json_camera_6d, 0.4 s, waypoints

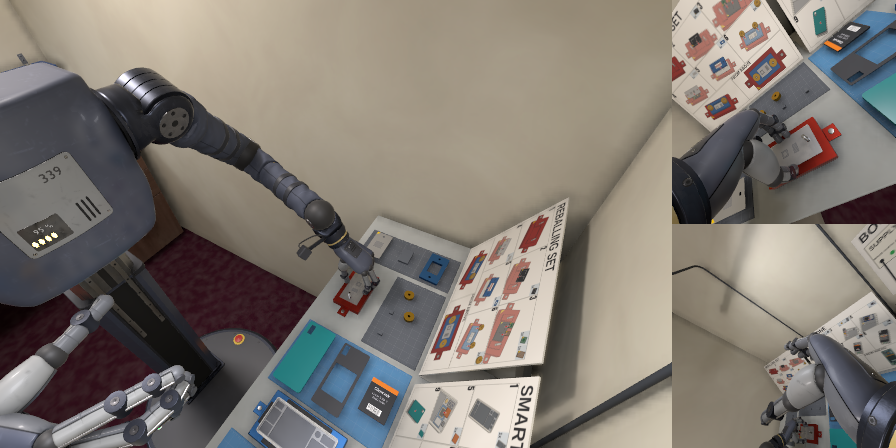R -185 107 289, 59 -59 55, 81 44 -39, 96, tips 15 -12 123, 21 106 124, 4 106 125, -13 107 122, -28 104 102. L 55 160 847, 6 72 69, -86 -32 40, 43, tips 15 -18 125, 24 -77 126, 6 -75 124, -10 -40 66, -22 -39 60. Camera 739, -5 -71 -70
{"right": {"position": [-0.185, 0.107, 0.289], "rotation": [0.015, -0.675, -0.738, 0.808, 0.443, -0.388], "gripper": 0.096, "thumb": [0.015, -0.012, 0.123], "index": [0.021, 0.106, 0.124], "middle": [0.004, 0.106, 0.125], "ring": [-0.013, 0.107, 0.122], "little": [-0.028, 0.104, 0.102]}, "left": {"position": [0.055, 0.160, 0.847], "rotation": [-0.507, 0.621, -0.598, -0.860, -0.316, 0.400], "gripper": 0.043, "thumb": [0.015, -0.018, 0.125], "index": [0.024, -0.077, 0.126], "middle": [0.006, -0.075, 0.124], "ring": [-0.010, -0.040, 0.066], "little": [-0.022, -0.039, 0.060]}}

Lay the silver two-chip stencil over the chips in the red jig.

{"right": {"position": [-0.184, 0.107, 0.289], "rotation": [0.016, -0.675, -0.737, 0.808, 0.443, -0.388], "gripper": 0.096, "thumb": [0.015, -0.012, 0.123], "index": [0.021, 0.106, 0.124], "middle": [0.004, 0.106, 0.125], "ring": [-0.013, 0.107, 0.122], "little": [-0.028, 0.104, 0.102]}, "left": {"position": [0.066, 0.137, 0.830], "rotation": [-0.506, 0.621, -0.599, -0.861, -0.318, 0.397], "gripper": 0.042, "thumb": [0.015, -0.019, 0.125], "index": [0.024, -0.076, 0.125], "middle": [0.006, -0.076, 0.126], "ring": [-0.010, -0.040, 0.065], "little": [-0.021, -0.039, 0.059]}}
